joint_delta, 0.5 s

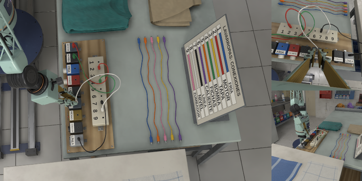R joints 66 36 106 44 34 -102, 478 -684 87, 43 -2 -90, -1 -100 1, 11. Torso joints 13. Base. Camera 645 -1233 1686, 7 33 -94, 99 -11 4

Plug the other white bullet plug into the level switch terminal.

R500512504516488480489 B500500500
